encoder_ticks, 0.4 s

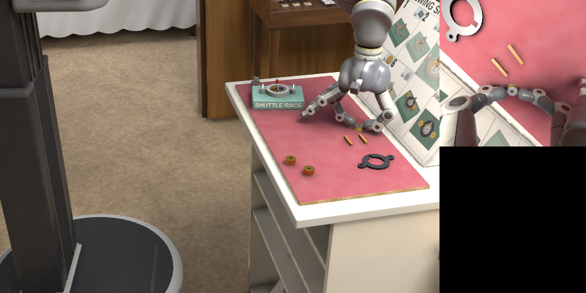R joints -11 87 -54 58 -93 -73 10, 740 -157 20, 0 0 -100, -86 51 0, 21, tips 0 -23 158, 30 125 157, 0 21 160, -30 125 157. Torso joints 904. Base. Camera 386 -1414 717, 2 86 -51, 100 -2 -1
1923,3035,1437,2712,984,1218,2167,21,0,-23,158,30,125,157,0,21,160,-30,125,157,904,0,0,2048

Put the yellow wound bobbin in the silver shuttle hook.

1923,3035,1437,2711,984,1217,2167,8,0,-18,158,30,124,157,0,12,160,-30,125,157,904,0,0,2048
